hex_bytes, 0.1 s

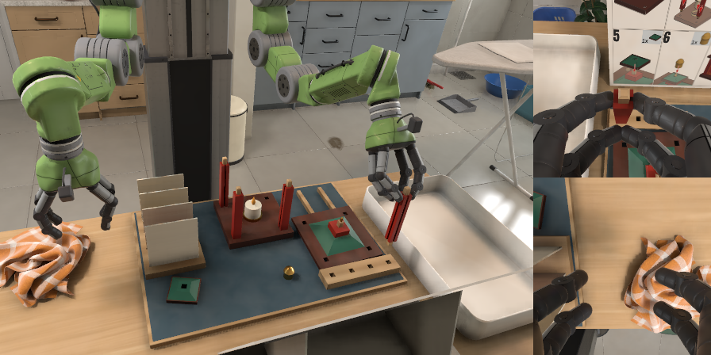R -289 526 557, 0 100 0, -93 0 -35, 62, tips 18 -39 147, 18 39 147, -18 39 146, -18 -39 147. L 300 484 642, 22 76 -61, -94 0 -33, 12, tips 18 14 146, 18 -13 146, -18 -5 145, -18 5 145. Base. Camera 679, 5 59 81, 100 -8 0

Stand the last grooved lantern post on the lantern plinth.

8008008008008008008128008008008008008008008008008008008007A188D729800800800FFD800800800800800800800800800800800800800800800
